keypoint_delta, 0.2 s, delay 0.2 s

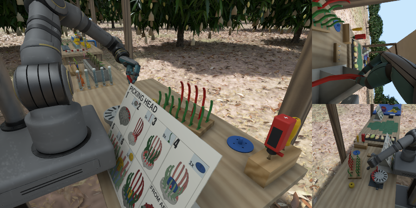R -100 235 660, -4 75 -66, 88 -29 -38, 0, tips 13 30 104, 14 46 105, 5 38 53. Base. Camera 479, 0 46 89, 100 0 0

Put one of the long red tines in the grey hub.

R503507500503500499503500499t501508497i502493497m500500500 B500500500
